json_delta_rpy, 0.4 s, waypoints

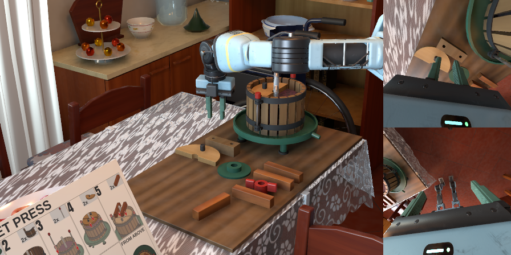R 419 -100 418, 0 0 -100, 0 -100 0, 110. L 498 564 138, 0 -1 -100, -82 -57 1, 29. Base. Camera -861 1655 906, 73 -54 -42, -60 -80 -3

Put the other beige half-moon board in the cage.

{"right": {"position": {"x": 0.0, "y": -0.2, "z": 0.0}}, "left": {"position": {"x": 4.0, "y": 53.0, "z": -66.5}, "rotation": {"roll": 0.4, "pitch": -0.5, "yaw": -19.5}}}
